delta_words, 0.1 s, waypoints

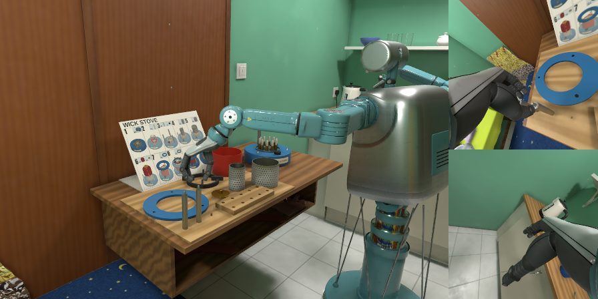R 888 255 1854, 0 100 0, -13 0 99, 96, tips 15 -12 123, 21 106 124, 4 106 125. L -76 372 939, 0 100 0, 100 0 0, 30, tips 15 -25 124, 21 -69 126, 4 -69 125. Base. Camera 538, 0 29 96, 100 -2 0

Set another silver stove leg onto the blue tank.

R right 0 tipaway 0 L down 3 near 1 cw 1 close 1t500500500i500500499m500500500 B500500500
